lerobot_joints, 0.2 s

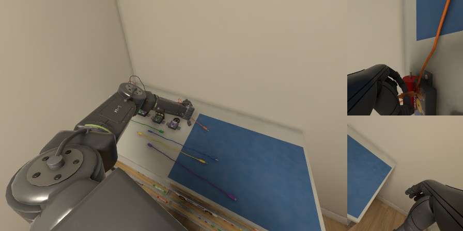R joints 117 113 -93 133 85 -79 20, 343 -420 310, 0 0 -100, 100 1 0, 81, tips 13 -10 103, 18 89 104, 3 90 105, -11 90 102, -24 88 86. L joints 75 40 -112 71 15 -55 54, 653 372 44, 17 70 -69, -98 18 -6, 1, tips 14 -28 90, 17 -46 92, 5 -38 55, -8 -36 48, -18 -35 44. Torso joints 800. Base. Head 37 46. Camera 118 47 622, 56 42 -72, 60 -80 0
{"right_j1.pos": 117.3, "right_j2.pos": 113.3, "right_j3.pos": -92.6, "right_j4.pos": 133.1, "right_j5.pos": 85.0, "right_j6.pos": -78.5, "right_j7.pos": 19.8, "right_grip.pos": 100, "right_thumb_x.pos": 12.5, "right_thumb_y.pos": -10.4, "right_thumb_z.pos": 103.3, "right_index_x.pos": 17.7, "right_index_y.pos": 89.0, "right_index_z.pos": 104.3, "right_middle_x.pos": 3.3, "right_middle_y.pos": 89.6, "right_middle_z.pos": 105.3, "right_ring_x.pos": -10.5, "right_ring_y.pos": 89.9, "right_ring_z.pos": 102.2, "right_little_x.pos": -23.7, "right_little_y.pos": 87.9, "right_little_z.pos": 85.7, "left_j1.pos": 74.7, "left_j2.pos": 40.0, "left_j3.pos": -111.7, "left_j4.pos": 71.0, "left_j5.pos": 15.3, "left_j6.pos": -54.6, "left_j7.pos": 54.2, "left_grip.pos": 1, "left_thumb_x.pos": 14.1, "left_thumb_y.pos": -28.4, "left_thumb_z.pos": 90.3, "left_index_x.pos": 16.8, "left_index_y.pos": -45.8, "left_index_z.pos": 92.0, "left_middle_x.pos": 5.5, "left_middle_y.pos": -37.5, "left_middle_z.pos": 54.7, "left_ring_x.pos": -8.1, "left_ring_y.pos": -35.7, "left_ring_z.pos": 48.2, "left_little_x.pos": -17.9, "left_little_y.pos": -34.5, "left_little_z.pos": 44.3, "t1.pos": 800.3, "forward.pos": 0.0, "left.pos": 0.0, "turn_left.pos": 0.0, "pan.pos": 36.5, "tilt.pos": 45.8}

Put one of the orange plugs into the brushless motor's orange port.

{"right_j1.pos": 117.3, "right_j2.pos": 113.2, "right_j3.pos": -92.6, "right_j4.pos": 133.0, "right_j5.pos": 85.0, "right_j6.pos": -78.5, "right_j7.pos": 19.8, "right_grip.pos": 100, "right_thumb_x.pos": 12.5, "right_thumb_y.pos": -10.3, "right_thumb_z.pos": 103.3, "right_index_x.pos": 17.8, "right_index_y.pos": 89.0, "right_index_z.pos": 104.3, "right_middle_x.pos": 3.3, "right_middle_y.pos": 89.6, "right_middle_z.pos": 105.3, "right_ring_x.pos": -10.6, "right_ring_y.pos": 89.9, "right_ring_z.pos": 102.2, "right_little_x.pos": -23.7, "right_little_y.pos": 87.8, "right_little_z.pos": 85.8, "left_j1.pos": 73.9, "left_j2.pos": 40.1, "left_j3.pos": -111.6, "left_j4.pos": 71.3, "left_j5.pos": 12.7, "left_j6.pos": -55.0, "left_j7.pos": 56.5, "left_grip.pos": 0, "left_thumb_x.pos": 15.1, "left_thumb_y.pos": -36.4, "left_thumb_z.pos": 86.8, "left_index_x.pos": 16.8, "left_index_y.pos": -37.8, "left_index_z.pos": 87.5, "left_middle_x.pos": 5.5, "left_middle_y.pos": -37.5, "left_middle_z.pos": 53.1, "left_ring_x.pos": -8.4, "left_ring_y.pos": -36.0, "left_ring_z.pos": 47.6, "left_little_x.pos": -17.9, "left_little_y.pos": -34.5, "left_little_z.pos": 43.3, "t1.pos": 800.2, "forward.pos": 0.0, "left.pos": 0.1, "turn_left.pos": 0.0, "pan.pos": 36.5, "tilt.pos": 45.8}
